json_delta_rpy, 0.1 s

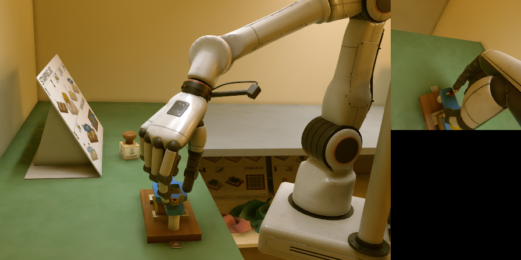R 329 361 97, 0 0 -100, 22 98 -1, 29, tips 21 32 177, 22 101 178, 9 62 105, -14 57 94, -30 55 85. Base. Camera 39 1063 467, 33 -89 -30, -93 -37 7

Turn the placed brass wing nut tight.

{"arm": {"position": {"x": 3.1, "y": -8.0, "z": 0.0}}}
